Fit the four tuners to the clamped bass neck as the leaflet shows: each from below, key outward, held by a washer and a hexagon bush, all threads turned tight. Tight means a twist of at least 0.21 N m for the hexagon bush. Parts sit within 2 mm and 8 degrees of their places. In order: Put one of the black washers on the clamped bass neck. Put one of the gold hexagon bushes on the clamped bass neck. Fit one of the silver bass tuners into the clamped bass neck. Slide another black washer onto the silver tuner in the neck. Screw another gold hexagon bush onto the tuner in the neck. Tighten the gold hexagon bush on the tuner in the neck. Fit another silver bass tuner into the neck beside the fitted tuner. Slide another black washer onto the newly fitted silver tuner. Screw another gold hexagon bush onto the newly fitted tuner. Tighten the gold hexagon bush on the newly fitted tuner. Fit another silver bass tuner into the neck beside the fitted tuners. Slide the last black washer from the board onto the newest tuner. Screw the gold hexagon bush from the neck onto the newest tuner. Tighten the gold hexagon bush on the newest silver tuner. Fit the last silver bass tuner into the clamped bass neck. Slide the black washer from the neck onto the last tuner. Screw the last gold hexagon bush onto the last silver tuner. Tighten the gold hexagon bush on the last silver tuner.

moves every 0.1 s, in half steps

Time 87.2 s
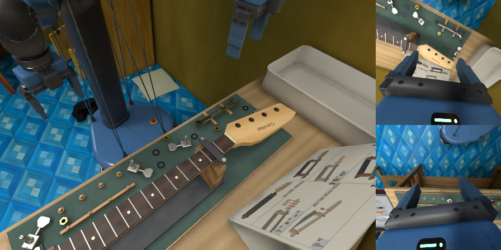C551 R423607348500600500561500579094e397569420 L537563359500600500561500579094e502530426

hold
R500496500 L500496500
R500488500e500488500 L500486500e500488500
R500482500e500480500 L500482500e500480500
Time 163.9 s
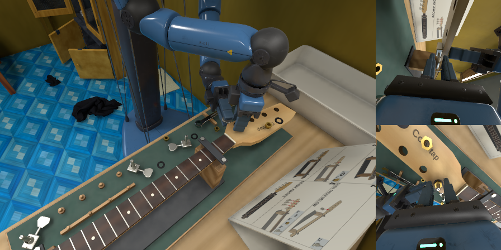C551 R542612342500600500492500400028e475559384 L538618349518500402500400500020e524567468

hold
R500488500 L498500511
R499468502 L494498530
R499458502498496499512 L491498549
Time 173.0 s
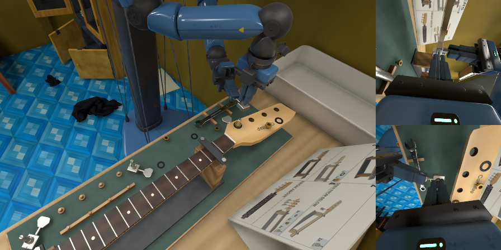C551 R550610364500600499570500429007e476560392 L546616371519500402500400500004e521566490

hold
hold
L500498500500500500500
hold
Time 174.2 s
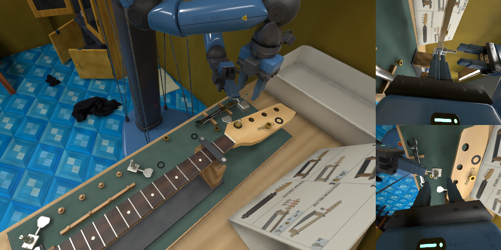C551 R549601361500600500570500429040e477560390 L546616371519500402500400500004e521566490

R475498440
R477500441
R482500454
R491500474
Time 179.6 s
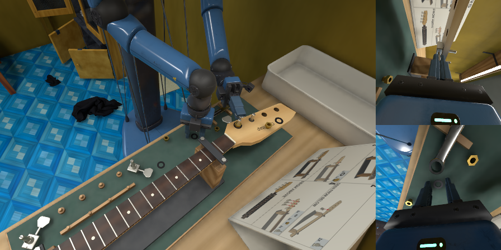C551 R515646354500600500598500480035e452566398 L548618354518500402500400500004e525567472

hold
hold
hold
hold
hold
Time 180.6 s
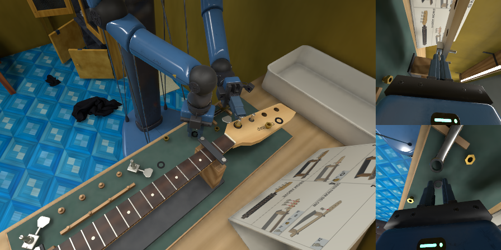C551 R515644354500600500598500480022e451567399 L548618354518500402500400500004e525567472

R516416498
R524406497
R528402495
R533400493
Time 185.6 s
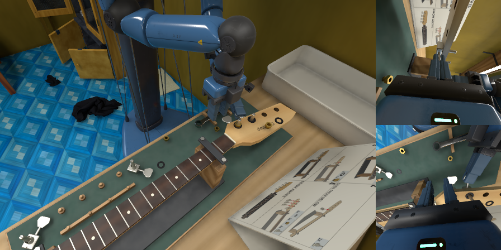C551 R525612348500600500578500563027e462564392 L548618354518500402500400500004e525567472

R411556503500420500500
R411556503500420500500
R414554502498420499500
R414554502498420499500
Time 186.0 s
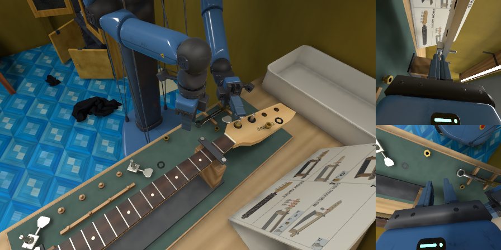C551 R506624349501600500528499596027e448567401 L548618354518500402500400500004e525567472

R418550503499426502500
R428544502499436502500
R448532501499452502500
R467520502499470502500
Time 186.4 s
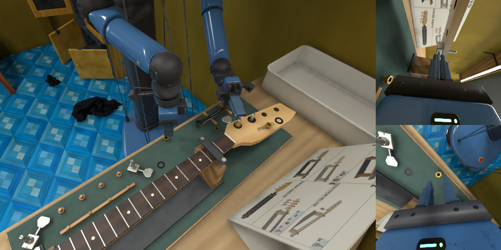C551 R493632349500600500488500599027e440567408 L548618354518500402500400500004e525567472

R484510502500484500500
hold
hold
hold
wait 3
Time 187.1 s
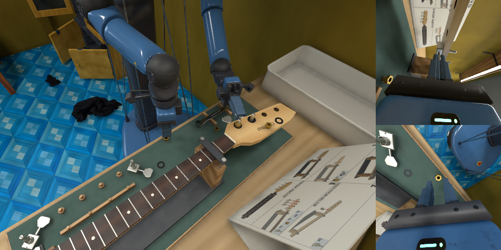C551 R491634349500600500482500598027e439567409 L548618354518500402500400500004e525567472

hold
hold
R500514500
R500528500
R502538501498498499500
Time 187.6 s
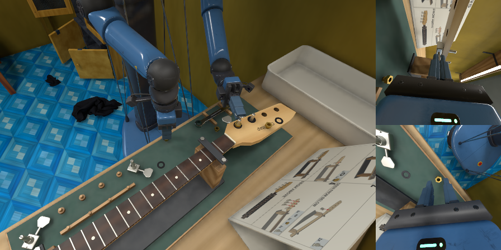C551 R491638349500600500481500598027e439567409 L548618354518500402500400500004e525567472

R501540503
R499532502
R500520500
hold
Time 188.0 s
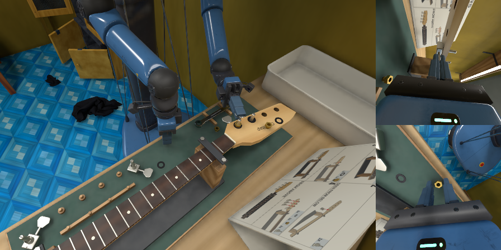C551 R492644350500600500481500598027e440567408 L548618354518500402500400500004e525567472

hold
R499500502500500500473
hold
R500500500
hold
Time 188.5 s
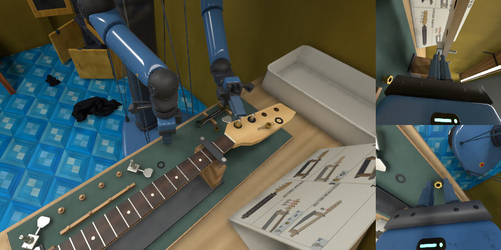C551 R492644350500600500481500598020e440567408 L548618354518500402500400500004e525567472

hold
hold
hold
hold
R500480500
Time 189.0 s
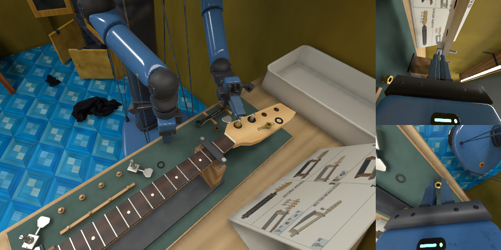C551 R492644350500600500481500598016e440567408 L548618354518500402500400500004e525567472

R502460501500498500500
R511454502500488500500
R522458500500476500500
R540458498502460501500
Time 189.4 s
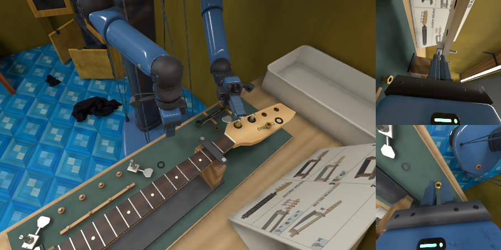C551 R495634350500600500468500595016e440567408 L548618354518500402500400500004e525567472

R554456498502446501500
R566450499500432500500
R573444499500424500500
R576442498500422500500
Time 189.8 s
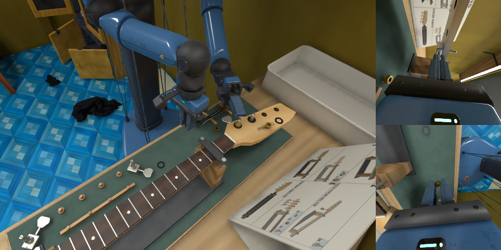C551 R510623349500600500424500566016e447567401 L548618354518500402500400500004e525567472

R579442498500420500500
R579442498500420500500
R579442498501420498500
R576442498501420498500
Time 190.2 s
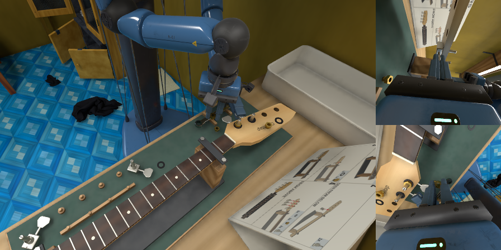C551 R525612348500600500402500518016e460565393 L548618354518500402500400500004e525567472

R576442498500420500500
R578448499500420500500
R576454498500420500500
R570468496500426500500
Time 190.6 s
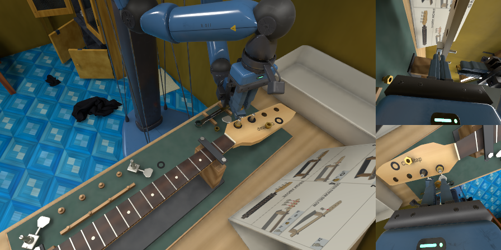C551 R542600348500600500409500458016e475560386 L548618354518500402500400500004e525567472

R563480499501436498500
R546490500501452498500
R529494500498468499500
R513498499498486499500
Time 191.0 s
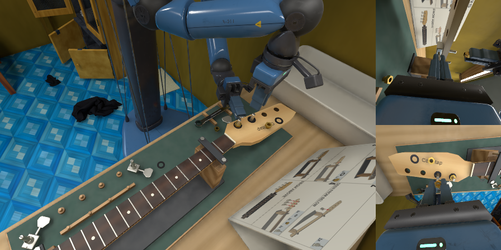C551 R553598347500600500432500426016e483555383 L548618354518500402500400500004e525567472

hold
hold
hold
hold
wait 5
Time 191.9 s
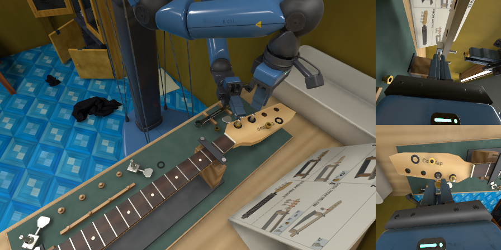C551 R553598347500600500432500426016e484555383 L548618354518500402500400500004e525567472

R501514503
R501530503
R499532502
R499522502
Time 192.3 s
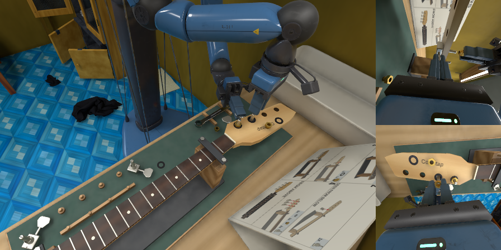C551 R553603347500600500432500426016e483556384 L548618354518500402500400500004e525567472

R499516502
R500512500
R500506500
hold
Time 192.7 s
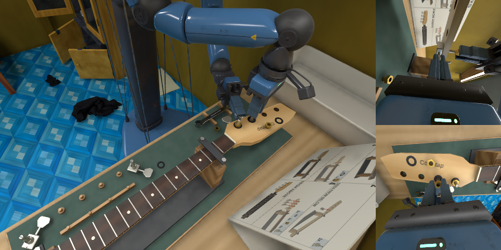C551 R553605347500600500432500426016e483556384 L548618354518500402500400500004e525567472

hold
R500510500
R500522500
R500522500
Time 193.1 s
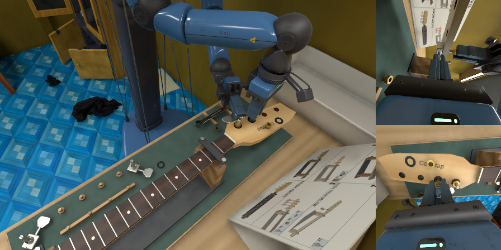C551 R553608347500600500432500426016e482556384 L548618354518500402500400500004e525567472

R500516500
R500512500
R500508500500506500500
R500504500500544500500
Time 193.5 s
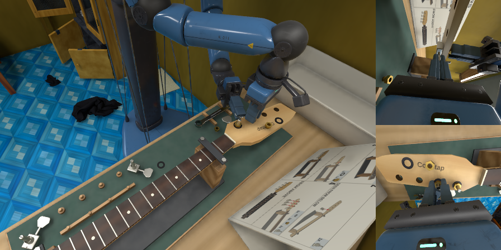C551 R553611347500600500431500428016e482556384 L548618354518500402500400500004e525567472

R500500500500586500500
R500500500500606500500
R500500500500610500500
R500500500500610500500
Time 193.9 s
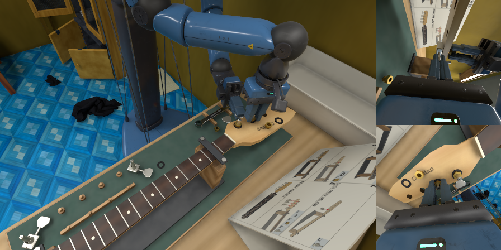C551 R553611348500600500400500492016e482556384 L548618354518500402500400500004e525567472

R500500500500608500500
R500500500500608500500
R500500500500610500500
R500500500500610500500
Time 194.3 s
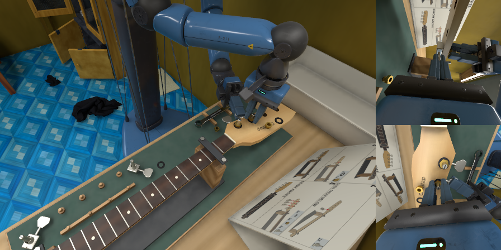C551 R553611347500600500427500568016e482556384 L548618354518500402500400500004e525567472

R500500500500608500500
R500500500500608500500
R500500500500608500500
R499500502500610500500
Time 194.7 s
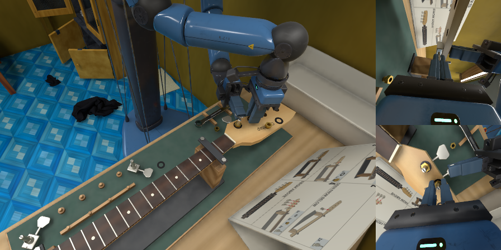C551 R553611347500600500501500600016e482556384 L548618354518500402500400500004e525567472

R499500502500610500500
R499500502500608500500
R499500502500608500500
R499500502500610500500 L500498500
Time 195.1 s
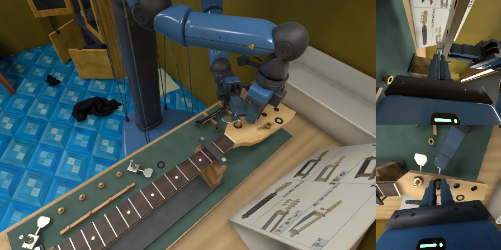C551 R553611347500600500574500567016e482556384 L548618354518500402500400500004e525567472

R499500502500608500500
R499500502500608500500
R499500502498610499500
R499500502498610499500
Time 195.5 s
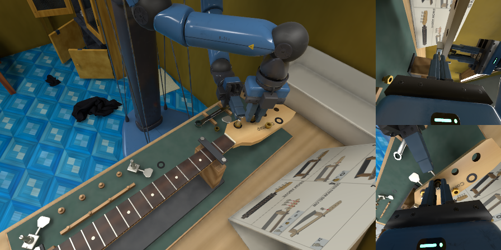C551 R553611347499600500600500491016e482556384 L548618354518500402500400500004e525567472

R499500502501608498500
R499500502501608498500
R501500503500610500500
R501500503500610500500
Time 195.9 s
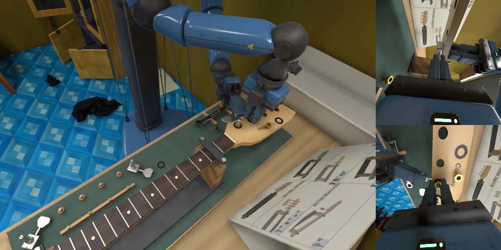C551 R553611347500600500560500420016e482556384 L548618354518500402500400500004e525567472

R501500503500608500500
R501500503501608498500
R502500501500602500510
R502500501500564500500
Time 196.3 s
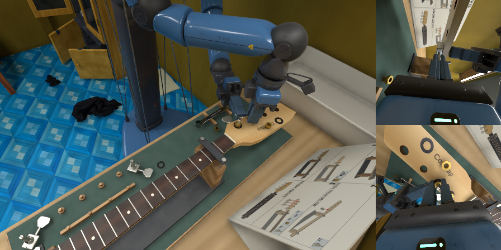C551 R553611347500600500493500400016e482556384 L548618354518500402500400500004e525567472

hold
hold
hold
hold
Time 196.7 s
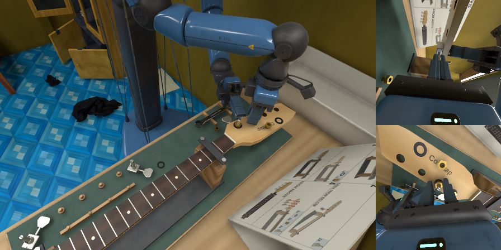C551 R553612348500600500475500403026e482556384 L548618354518500402500400500004e525567472

R498498499498492499500
R498496499498454499500
R499496502500412500500
R500498500500394500500
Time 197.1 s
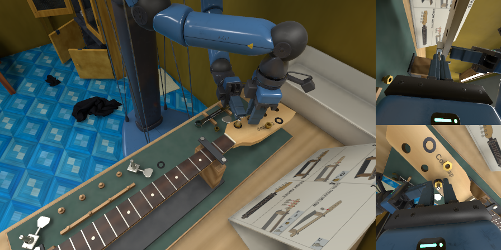C551 R553611347500600500509500400026e482556384 L548618354518500402500400500004e525567472

R500498500500390500500
R500500500500390500500
R500500500500390500500
R500500500500390500500
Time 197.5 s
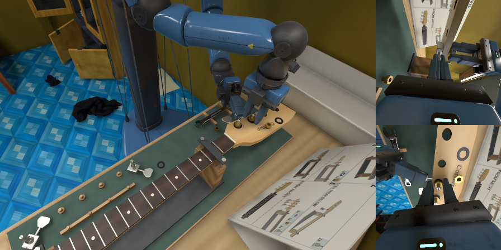C551 R553611347500600500573500432026e482556384 L548618354518500402500400500004e525567472

R500498500500390500500
R500498500500390500500
R500498500500390500500
R499500502500390500500
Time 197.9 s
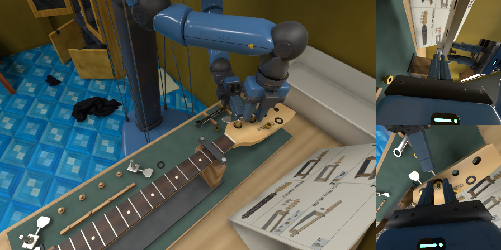C551 R553611347500600500600500509026e482556384 L548618354518500402500400500004e525567472

R499500502500390500500
R500500500500390500500
R500500500500390500500
R500500500500390500500
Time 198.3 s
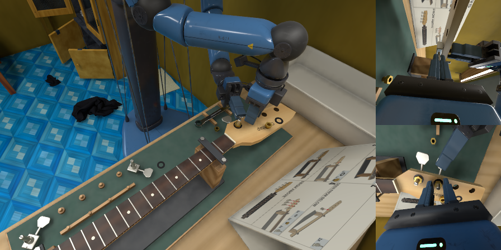C551 R553611347500600500560500580026e482556384 L548618354518500402500400500004e525567472

R500498500500388500500
R500498500498388499500
R500500500498390499500
R499500502499390502500
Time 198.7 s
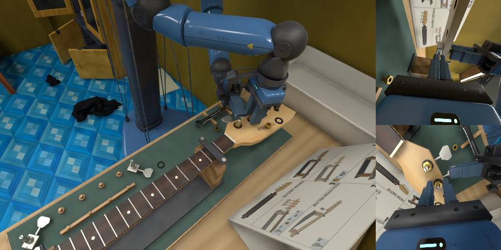C551 R553611347500600500470500595026e482556384 L548618354518500402500400500004e525567472

R500498500500398500474
R500500500500436500500
hold
hold
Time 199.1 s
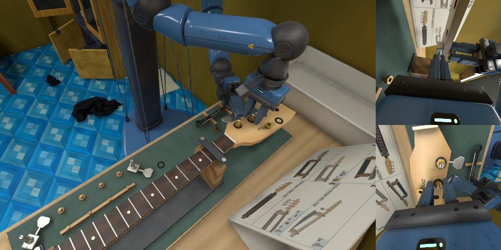C551 R553611347500600500429500570026e482556384 L548618354518500402500400500004e525567472

R499498502500500500500
hold
R499498502500508500500
R500500500500546500500
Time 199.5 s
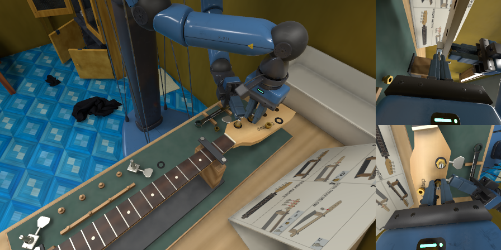C551 R553611347500600500430500572016e482556384 L548618354518500402500400500004e525567472

R500500500500588500500
R500498500500606500500
R499498502500610500500
R499500502500610500500
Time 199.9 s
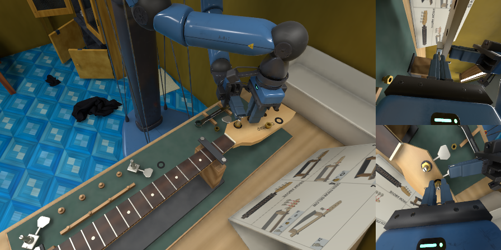C551 R553611347500600500497500600016e482556384 L548618354518500402500400500004e525567472

R499500502500610500500
R499500502500610500500
R499500502500610500500
R499500502501610498500
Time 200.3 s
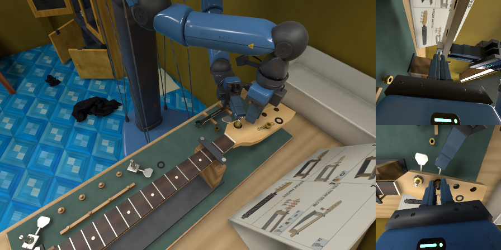C551 R553611347500600500572501569016e482556384 L548618354518500402500400500004e525567472

R499500502501610498500
R499500502500612500500
R499500502500612500500
R499500502500610500500
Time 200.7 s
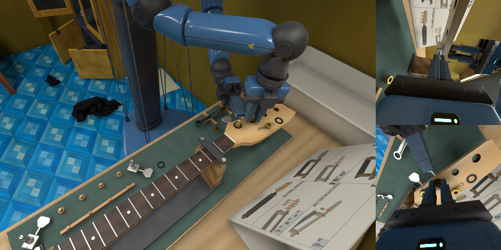C551 R553611347500600500600500492016e482556384 L548618354518500402500400500004e525567472

R499500502501610498500
R499500502501610498500
R500500500500610500500
R500500500500610500500
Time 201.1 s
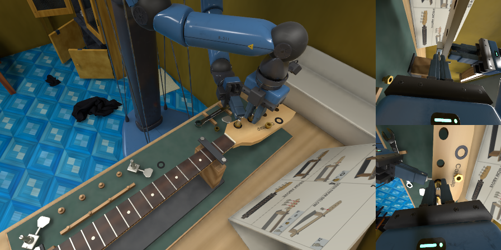C551 R553611347500600500561500421016e482556384 L548618354518500402500400500004e525567472

R500498500500610500500
R500498500500610500500
R500500500498604499500
R500500500498564499500
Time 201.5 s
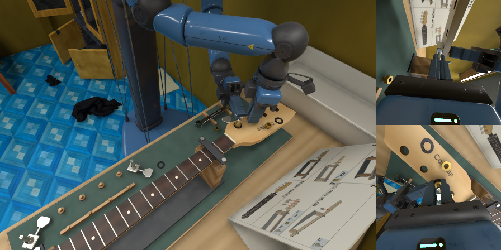C551 R553611347500600500484500401016e482556384 L548618354518500402500400500004e525567472

R499500502500522500500
hold
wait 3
R500500500500500500510
hold
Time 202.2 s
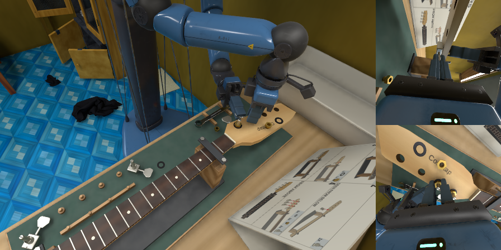C551 R553611347500600500475500403016e482556384 L548618354518500402500400500004e525567472

hold
hold
R500498500
hold
R500498500500474500500
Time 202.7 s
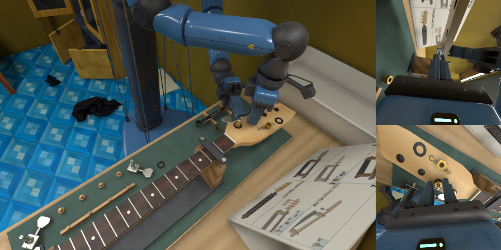C551 R553611347500600500475500403026e482556384 L548618354518500402500400500004e525567472

R500498500500430500500
R499500502500400500500
R499500502500392500500
R500500500500390500500
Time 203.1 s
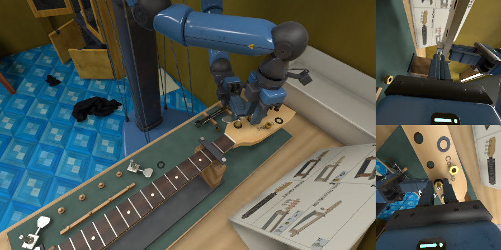C551 R553611347499600500539500408026e482556384 L548618354518500402500400500004e525567472

R500498500501390498500
R500498500501390498500
R500500500500390500500
R500500500500390500500
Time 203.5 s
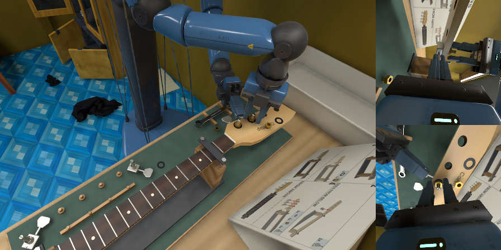C551 R553611347500600500595500467026e482556384 L548618354518500402500400500004e525567472

R500498500500390500500
R500498500500390500500
R500500500500388500500
R499500502500388500500
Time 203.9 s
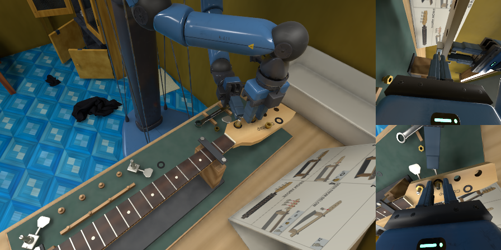C551 R553611347500600500587500549026e482556384 L548618354518500402500400500004e525567472

R499500502498390499500
R500500500498390499500
R500500500500390500500
R500498500500390500500
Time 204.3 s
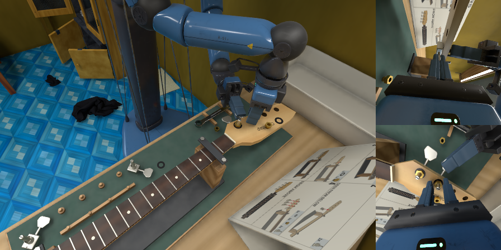C551 R553611347500600500522500598026e482556384 L548618354518500402500400500004e525567472

R500498500500390500500
R500500500500390500500
R500500500500390500500
R500500500500416500474
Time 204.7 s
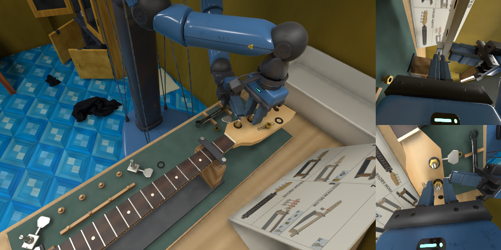C551 R553611347500600500451500587026e482556384 L548618354518500402500400500004e525567472

R499498502500460500500
hold
hold
hold
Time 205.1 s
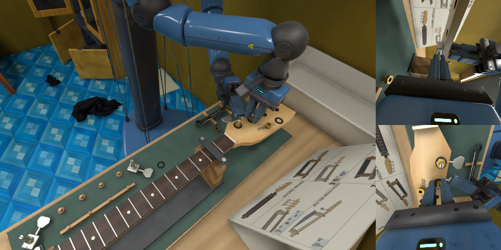C551 R553611347500600500429500570016e482556384 L548618354518500402500400500004e525567472

hold
R500500500500524500500
R500500500500570500500
R498500499500600500500
